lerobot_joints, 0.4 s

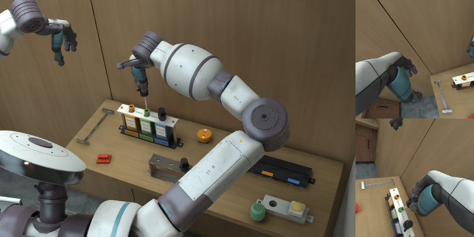R joints -22 134 79 109 93 -64 37, 738 -88 261, 0 0 -100, 88 47 0, 13, tips 22 40 152, 34 73 154, 8 73 154. L joints 154 48 -83 103 84 -92 55, 741 178 375, 0 0 -100, -100 0 0, 64, tips 21 -16 153, 34 -100 155, 9 -100 155. Torso joints 277. Camera -487 -535 1301, 70 19 -68, 20 -98 -7
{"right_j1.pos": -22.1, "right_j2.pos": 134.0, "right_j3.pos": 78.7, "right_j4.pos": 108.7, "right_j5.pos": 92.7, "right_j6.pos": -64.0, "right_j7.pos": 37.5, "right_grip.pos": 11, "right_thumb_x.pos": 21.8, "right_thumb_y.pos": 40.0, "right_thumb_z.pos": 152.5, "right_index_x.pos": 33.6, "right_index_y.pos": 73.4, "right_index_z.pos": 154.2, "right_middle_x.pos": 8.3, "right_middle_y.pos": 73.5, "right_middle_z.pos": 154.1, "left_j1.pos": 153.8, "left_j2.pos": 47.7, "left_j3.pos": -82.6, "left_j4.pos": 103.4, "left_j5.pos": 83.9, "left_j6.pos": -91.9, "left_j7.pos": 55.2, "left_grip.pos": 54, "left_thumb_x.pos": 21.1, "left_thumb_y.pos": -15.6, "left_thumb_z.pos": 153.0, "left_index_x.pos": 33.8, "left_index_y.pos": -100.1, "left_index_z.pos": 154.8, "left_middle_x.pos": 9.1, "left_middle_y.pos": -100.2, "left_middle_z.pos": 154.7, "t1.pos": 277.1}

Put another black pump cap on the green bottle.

{"right_j1.pos": -22.7, "right_j2.pos": 133.1, "right_j3.pos": 78.1, "right_j4.pos": 110.4, "right_j5.pos": 90.6, "right_j6.pos": -61.8, "right_j7.pos": 39.0, "right_grip.pos": 0, "right_thumb_x.pos": 23.6, "right_thumb_y.pos": 61.3, "right_thumb_z.pos": 145.1, "right_index_x.pos": 31.6, "right_index_y.pos": 62.3, "right_index_z.pos": 150.4, "right_middle_x.pos": 7.8, "right_middle_y.pos": 62.6, "right_middle_z.pos": 149.4, "left_j1.pos": 153.8, "left_j2.pos": 47.7, "left_j3.pos": -82.6, "left_j4.pos": 103.4, "left_j5.pos": 83.9, "left_j6.pos": -91.9, "left_j7.pos": 55.2, "left_grip.pos": 54, "left_thumb_x.pos": 21.2, "left_thumb_y.pos": -15.4, "left_thumb_z.pos": 152.9, "left_index_x.pos": 33.8, "left_index_y.pos": -100.3, "left_index_z.pos": 154.8, "left_middle_x.pos": 9.0, "left_middle_y.pos": -100.4, "left_middle_z.pos": 154.9, "t1.pos": 277.1}
